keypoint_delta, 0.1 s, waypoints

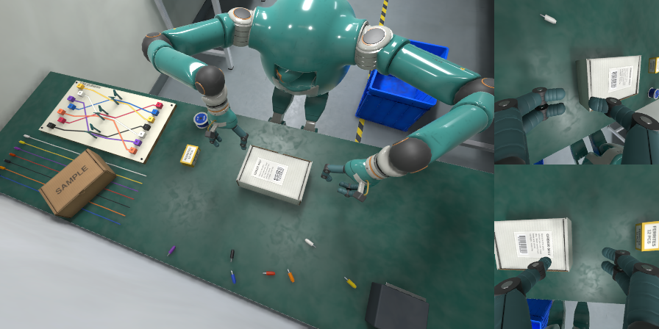R -132 646 354, 3 98 -21, -94 10 32, 76, tips 0 -47 146, 12 46 147, -12 46 147. L 180 670 210, -44 89 4, -79 -41 44, 30, tips 0 24 129, 12 -23 130, -12 -23 130. Base. Camera 824, -11 91 39, 99 12 0

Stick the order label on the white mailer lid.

R484494508499498500507499497t500500499i500500500m500500500 L500500500500500499500500499t500500500i500500500m500499500 B500500499
